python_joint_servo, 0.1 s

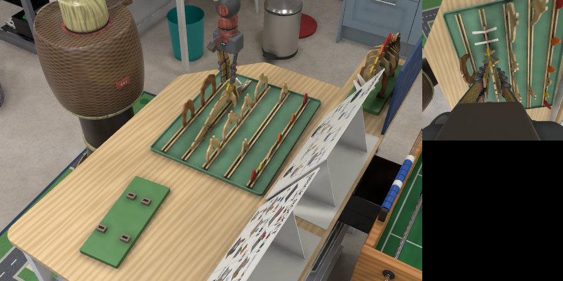R joints -25 20 35 93 0 31 -73, 525 229 147, 1 0 -100, 99 15 1, 16. Torso joints 294. Base. Camera 1472 -710 1171, -53 47 -71, 69 72 -3
arm.servo_j([-0.435, 0.354, 0.604, 1.624, -0.005, 0.547, -1.280])
arm.gripper.move(0.016)
torso.move(0.294)
base.move(0.000, 0.000, 0.000)

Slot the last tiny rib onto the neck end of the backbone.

arm.servo_j([-0.422, 0.357, 0.596, 1.613, -0.008, 0.564, -1.122])
arm.gripper.move(0.026)
